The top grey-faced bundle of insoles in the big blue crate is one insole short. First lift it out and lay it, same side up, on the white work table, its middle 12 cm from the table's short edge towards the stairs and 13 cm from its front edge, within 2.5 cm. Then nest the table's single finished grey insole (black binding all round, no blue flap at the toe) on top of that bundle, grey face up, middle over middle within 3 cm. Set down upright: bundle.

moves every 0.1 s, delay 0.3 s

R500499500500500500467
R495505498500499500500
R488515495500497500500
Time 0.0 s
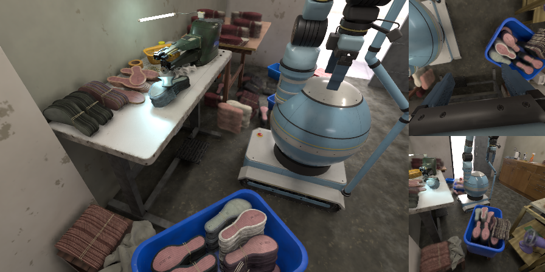C543 R593581395500600500467500406094e616467489

R479528492499495500500
R472537489499493500500
R468542488499492500500
R467543487499491500500
R467543488499490500500
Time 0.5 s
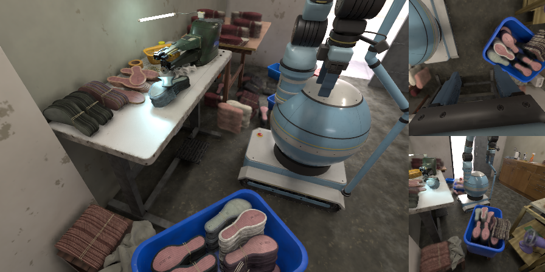C543 R585592392500600499473499404061e611470480

R467544487499489501500
R467544487499488501500
R467543487498488500500
R467543488498488500500
R468543487498487500500
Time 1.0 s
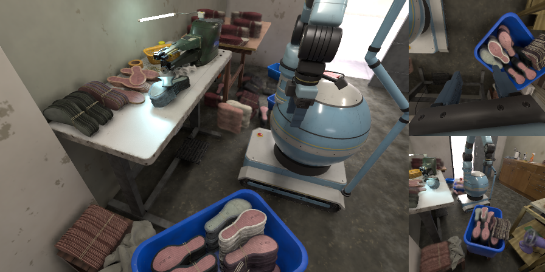C543 R568615385500600498492498400061e597481462

R468544487499487501500
R467543488499488501500
R467543487498488500500
R466543488498487500500
R467543487498487500500
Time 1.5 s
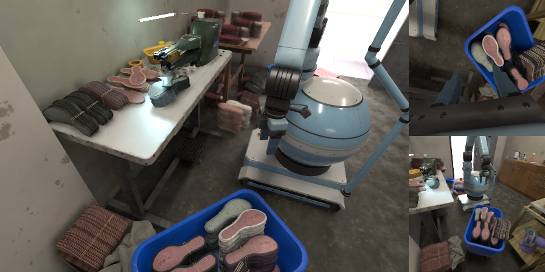C543 R552636378501600496512496401061e583494451

R468543487499488501500
R467544487499489501500
R469544487498489500500
R469545488498489500500
R472546487499490500500
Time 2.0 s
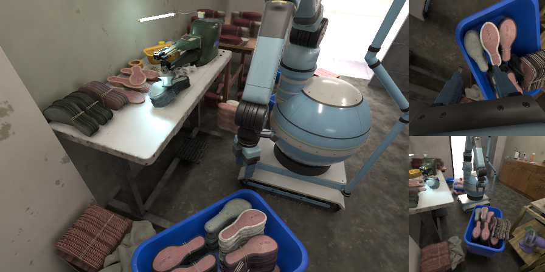C543 R535660372502600495535495406061e565514442

R475547487499491501500
R476549487499492501500
R480549486499494500500
R483550486499497500500
R488543489
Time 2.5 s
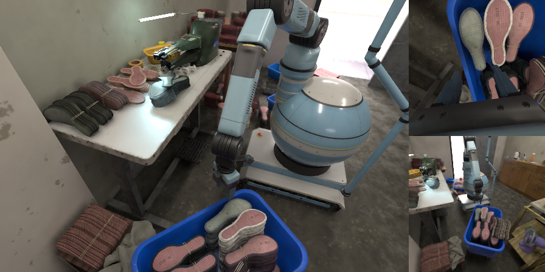C543 R519687364503600493552493415061e548545435

R492533492
R496519494
hold
R500500499
R500498500
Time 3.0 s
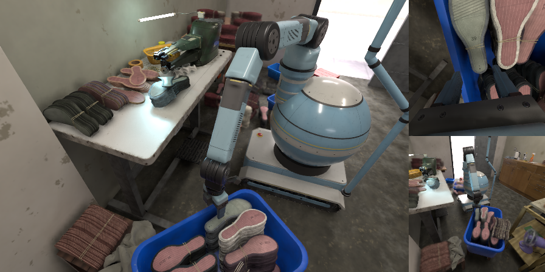C543 R513707359504600493555492417061e544565431

hold
hold
hold
R501498500
R501497500
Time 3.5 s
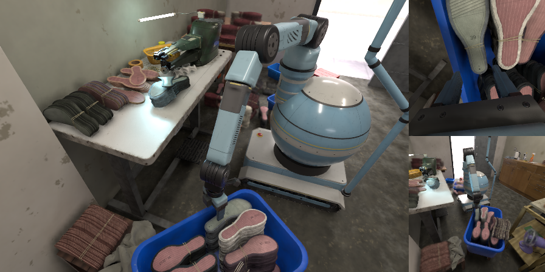C543 R512708359503600493555492417061e544567431

hold
hold
R499501499
R495509496
R491518492
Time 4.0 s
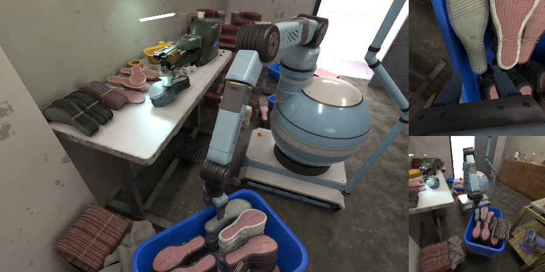C543 R513708359503600493555492417061e544567431

R488526488500500499500
R486530486
R485531487
R487527488
R490523490
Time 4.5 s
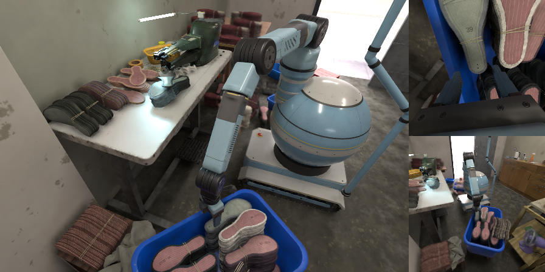C543 R509716355504600493554492417061e543577430

R493521493
R496520495
R499520496
R504519500
R508516504
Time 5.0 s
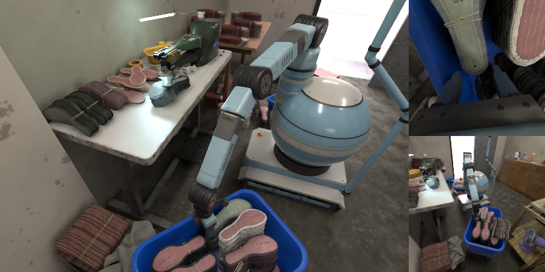C543 R503730350505600493554492417061e545601429

R513510507
R518505510
R519501512
R519501512
R519502512
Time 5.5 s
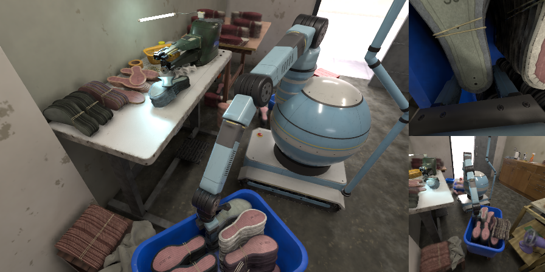C543 R508739352504600493555491417061e547607429

R520502512
R518501511
R516501509
R509500506
R504499502
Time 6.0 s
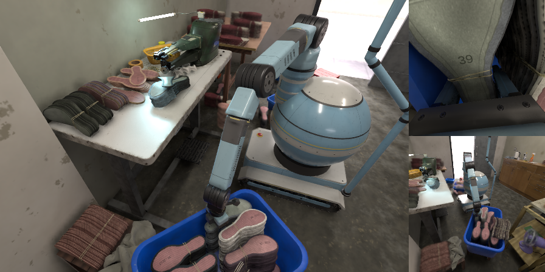C543 R517740358504600492554491417061e547598427

hold
hold
hold
R500499500500500499460
R500499500500500499460
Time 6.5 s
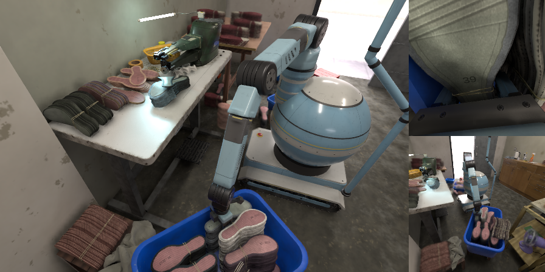C543 R520741360504600493555491417061e547595427

R500499500500500500460
R500498500500500501460
R500498499500500500490
R500498499500500500490
R500498500500500501490
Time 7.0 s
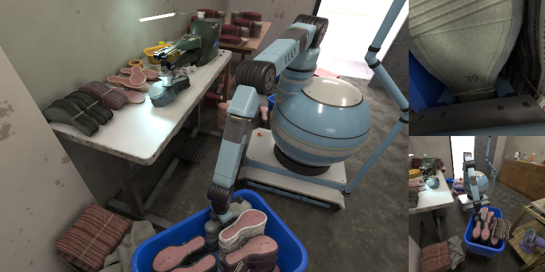C543 R520741360505600492555491417054e546595427

hold
R500495500
R500489500
R499481500500500501500
R500472500
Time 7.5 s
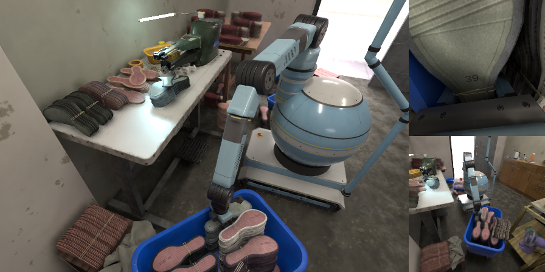C543 R520741360505600492555491417054e546595427

R499464501
R498463501502501499500
R498467501504501500500
R499473501505501501500
R500480500
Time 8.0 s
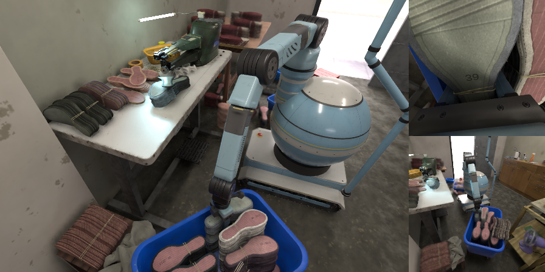C543 R519728360502600491555492417053e547581427

R500488500502501499500
hold
hold
R501496500501501499500
hold
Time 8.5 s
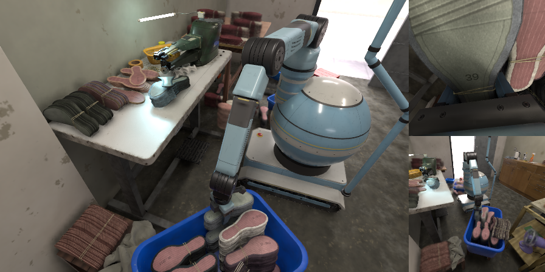C543 R519722361500600495555496417053e549575425

hold
R500488500502500503500
R499480501504500508500
R498476502505501509500
R497479504505502507500
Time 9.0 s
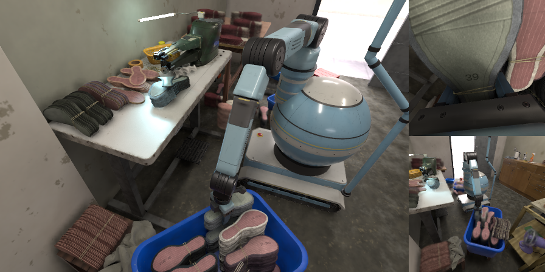C543 R519721361499600496555497417053e550575425

R497482505504502505500
R497485505504501503500
R497488506503501501500
R498490505
R497491504
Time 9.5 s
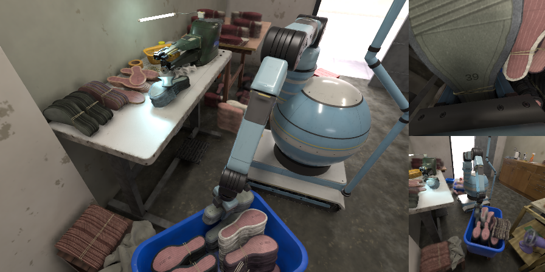C543 R517713362484599502554510417053e561566418

R497492504
R498492504
R499492504
R499491504
R498489505501500498500
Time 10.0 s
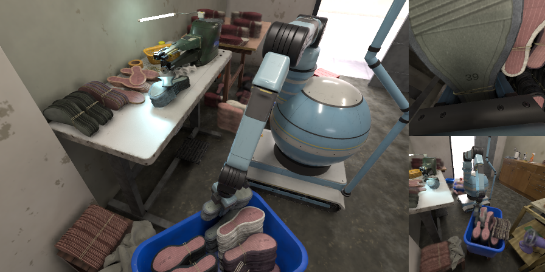C543 R515709365483599504553512416053e562563419

R496483507500500496500
R495474509499499495500
R494462510499498496500
R495452509500496497500
R495446509501491497500
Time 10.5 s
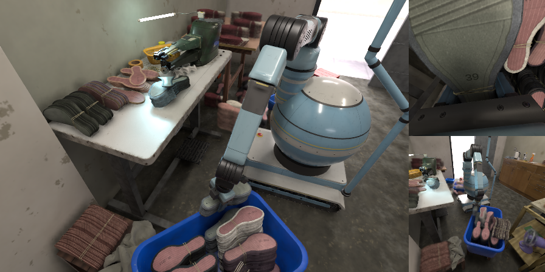C543 R514705367486599503554510416053e560559421

R496445508502486497500
R496447506502483496500
R498450503502482496500
R498453502502482496500
R500455501502482496500
